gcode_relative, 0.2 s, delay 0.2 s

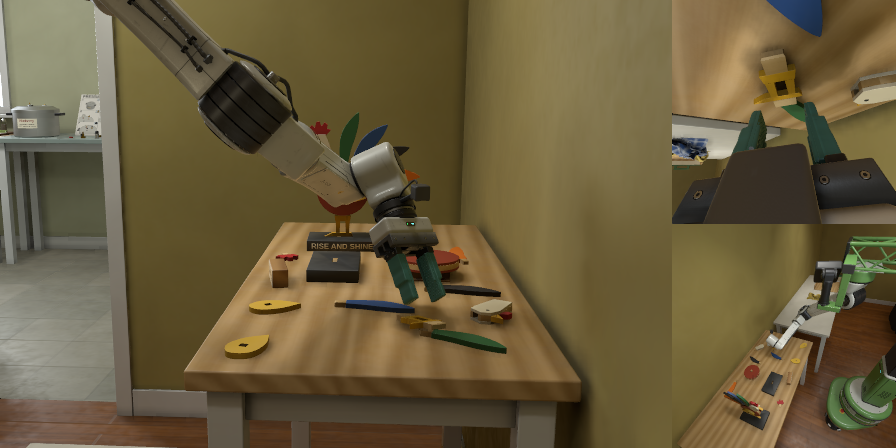R 836 37 856, 31 -52 -79, 78 61 -10, 45. Base. Camera 767 -1060 1175, -6 98 -19, 100 6 0

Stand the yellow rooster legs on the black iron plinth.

G91 G1 X0.2 Y-0.1 Z-9.7
